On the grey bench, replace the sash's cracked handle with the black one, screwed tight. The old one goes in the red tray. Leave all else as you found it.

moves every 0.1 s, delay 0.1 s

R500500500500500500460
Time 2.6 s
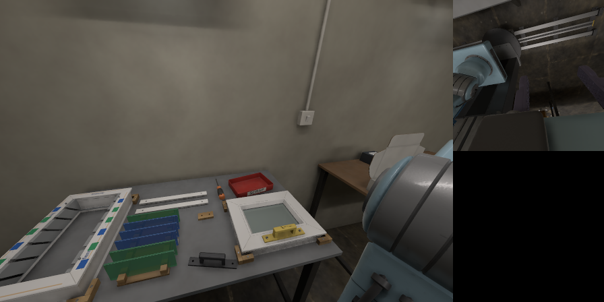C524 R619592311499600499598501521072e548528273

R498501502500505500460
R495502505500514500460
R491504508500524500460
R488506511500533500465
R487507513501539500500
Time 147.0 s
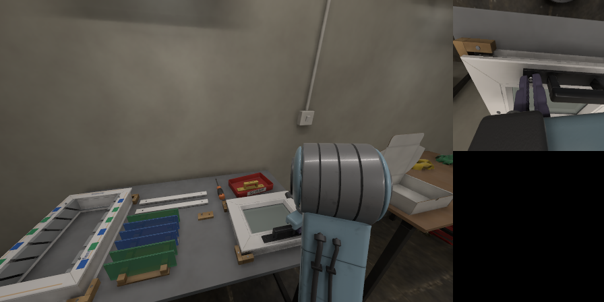C524 R572629351500600500408500460007e537531294

R500501500501519500500
hold
R500501500500501500500
hold
hold
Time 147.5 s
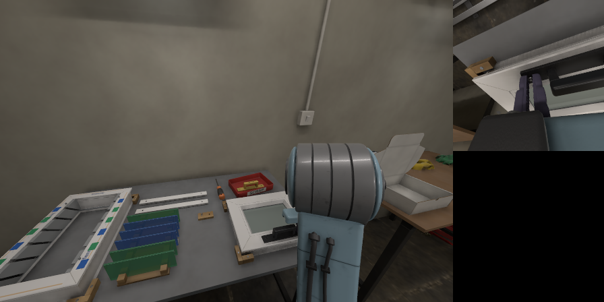C524 R572629351500600500400500493007e535532294

R500501501500499500510
R500501501500499500506
hold
hold
hold
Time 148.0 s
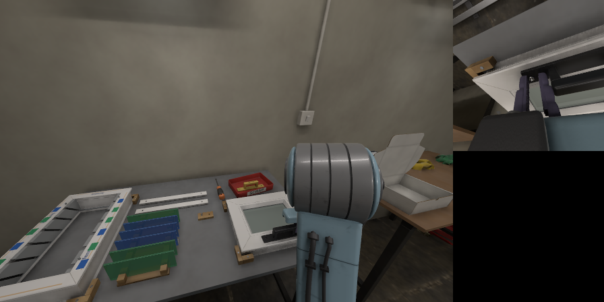C524 R572629351500600500400500493016e535532295

R500500500
R501496500
R501486499
R500477500500499500500
R495473502500495500500
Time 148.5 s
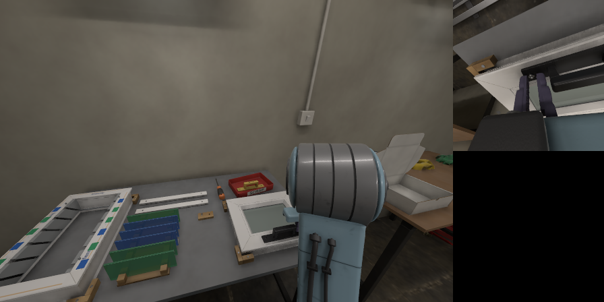C524 R573626351500600500400500492013e536531293

R487476504500487500500
R476482508500476500500
R466491512500466500500
R457497515500458499500
R451499516500453500500
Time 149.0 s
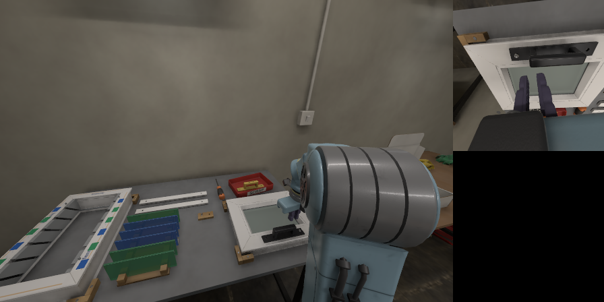C524 R563616354500600500409500459013e537529285

R449500516500452500500
R448500516500451500500
R448500515500451500500
R448501515500451500500
R447500514500450500500
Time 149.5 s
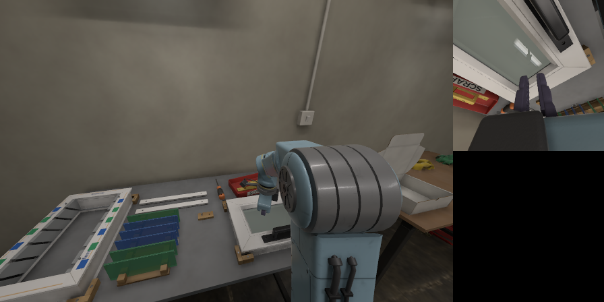C524 R533615364500600500485500401013e529531290

R448500513500451500500
R448500512500451500500
R449500512501450500500
R449500512501451500500
R449500511500451500500
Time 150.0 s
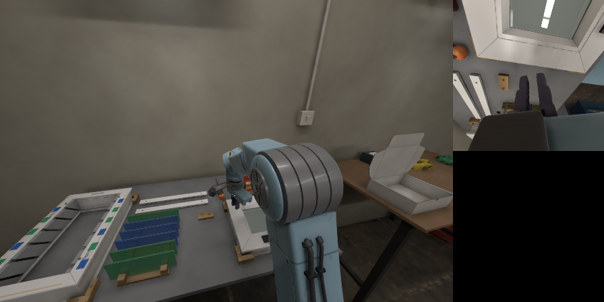C524 R507615371500600500564500423013e523533296

R450500511500451500500
R452501510500452500500
R456503509500455500500
R461508509500460501500
R473517506501472501500
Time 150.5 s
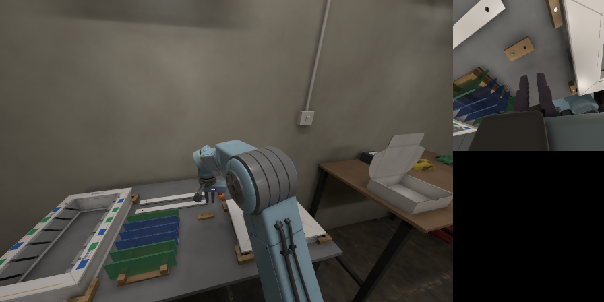C524 R481616377501600500600499503013e514539307

R482526504501481500500
R491529502500491500500
R497528501500497500500
R501520500
R500512500
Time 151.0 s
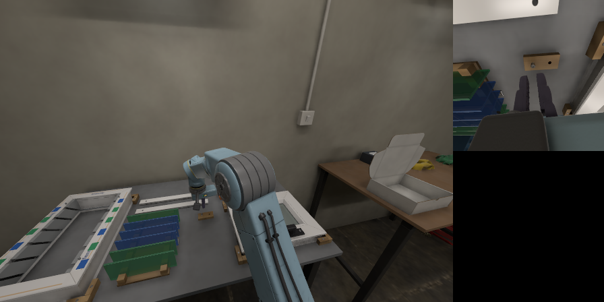C524 R472630379500600500594500534013e509545314

hold
R500501500
hold
hold
R501500500500500500503
hold
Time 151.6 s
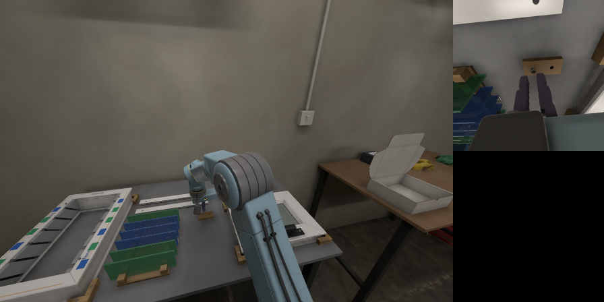C524 R472632379500600500594500534013e508545315

hold
hold
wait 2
R500506500
R500511500
R500512500
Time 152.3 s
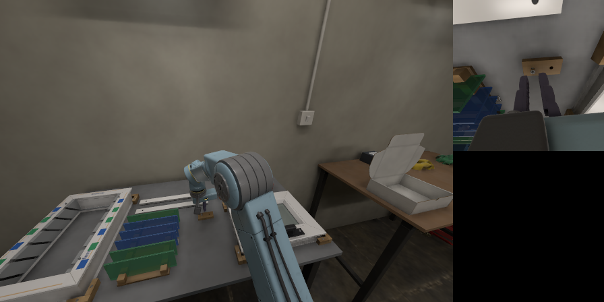C524 R472633379500600500594500534016e508546315

R500509499
R501506500
R502502501
hold
R501499500
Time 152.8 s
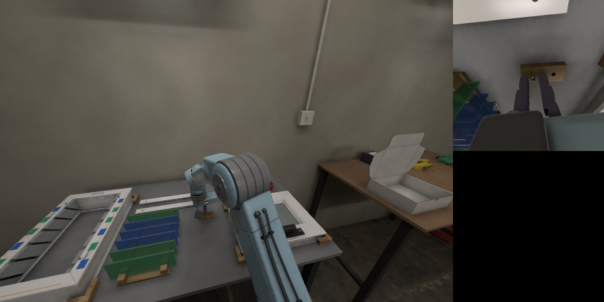C524 R473637379500600500594500534016e508547316

hold
hold
R500500500500500500484
hold
hold
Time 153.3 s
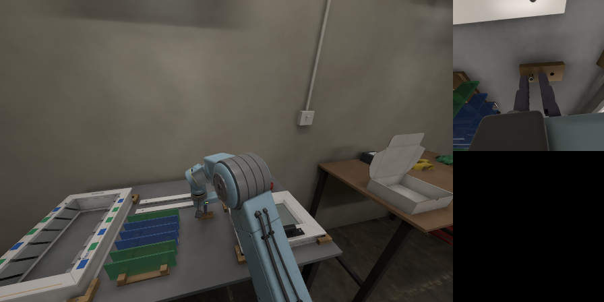C524 R473637379500600500594500534010e508546316

hold
hold
hold
hold
hold
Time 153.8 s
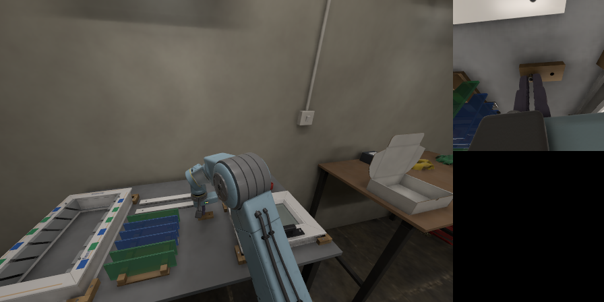C524 R473637379500600500594500534007e508546316

R500490500
R500477500
R501464500
R502457499500498500500
R508458495500493500500
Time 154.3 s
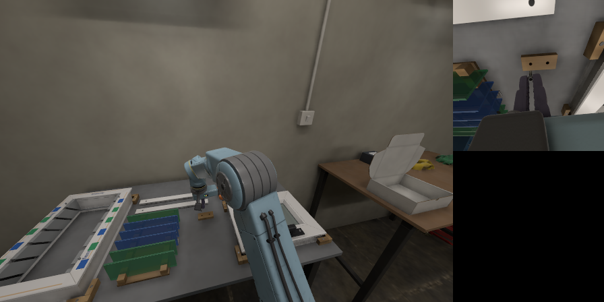C524 R473622379500600500594500535007e511543312

R515465491500487500500
R527476485500477500500
R537487480500468500500
R543495477500462499500
R546499475500459499500
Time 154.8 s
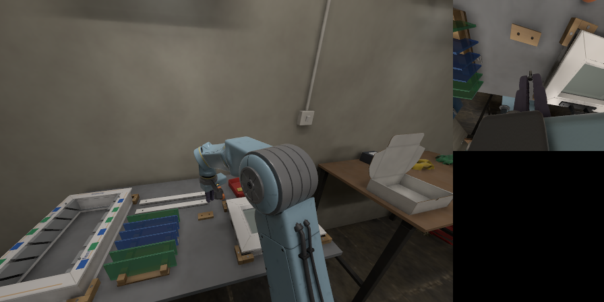C524 R486611371499600500572500569007e521536303

R548500474500458499500
R547500475500459499500
R545500476500460499500
R543500477500462500500
R543500477500462500500
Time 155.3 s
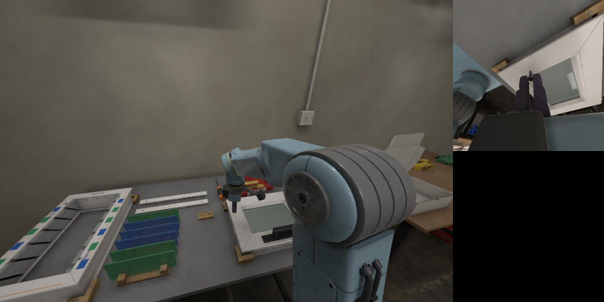C524 R512611357500600500504500600007e533530286

R542501478500463499500
R542501479500463499500
R538504481500466500500
R533509484500471500500
R524515488500479499500
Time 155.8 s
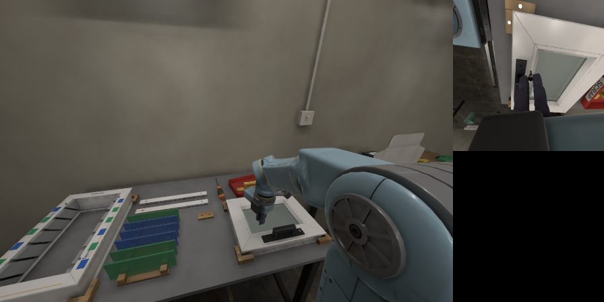C524 R534612346499600500441499581007e538528272

R513520494500489499500
R504520498500496500500
R500516500
R500510500500499500500
hold
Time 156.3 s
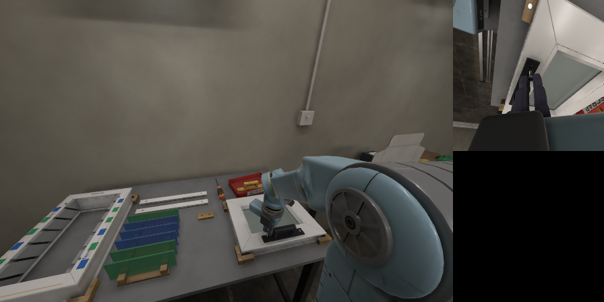C524 R539622343500600500429500571007e539528273

hold
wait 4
R500501500
R500502500500499500500
R500503501500498500500
R500504501500498500500
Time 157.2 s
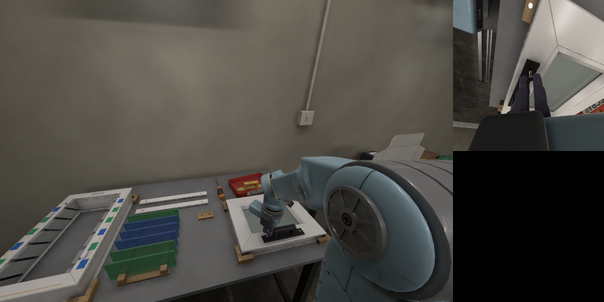C524 R539623343500600500428500570007e539528274

R500504500
R500504500
R500505500
R500505500
R500503500
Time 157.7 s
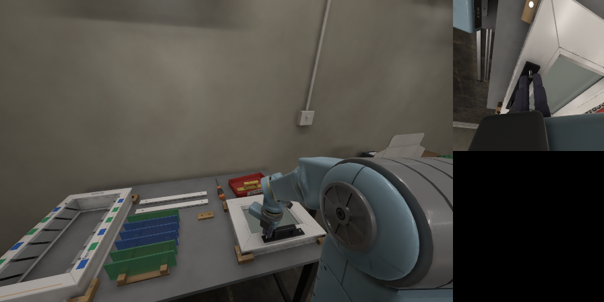C524 R539625343500600500427500569007e539528275

R501501500
R501502500
R501502500
R500503500
R500503500
